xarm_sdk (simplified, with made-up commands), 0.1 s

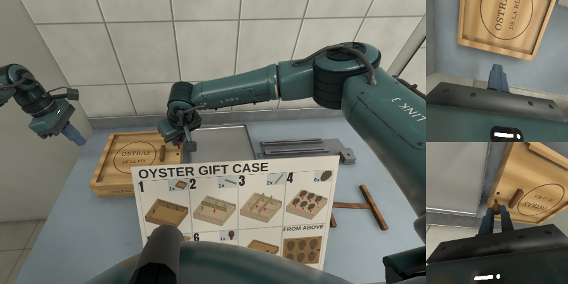R 560 1 131, 34 14 -93, -40 91 -1, 16. L 601 290 148, -3 -25 -97, -99 13 -1, 0. Base. Head -12 46. Camera 108 -16 576, 68 -14 -72, -21 -98 0
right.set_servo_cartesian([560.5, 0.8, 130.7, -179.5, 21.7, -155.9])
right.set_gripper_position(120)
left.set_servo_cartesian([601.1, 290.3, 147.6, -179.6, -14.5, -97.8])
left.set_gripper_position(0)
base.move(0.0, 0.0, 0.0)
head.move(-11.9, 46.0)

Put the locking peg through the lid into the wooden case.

right.set_servo_cartesian([561.9, 7.6, 128.6, -179.7, 22.0, -155.3])
right.set_gripper_position(3)
left.set_servo_cartesian([601.0, 290.0, 147.5, -179.6, -14.5, -97.8])
left.set_gripper_position(3)
base.move(0.0, 0.1, 0.0)
head.move(-12.0, 46.0)
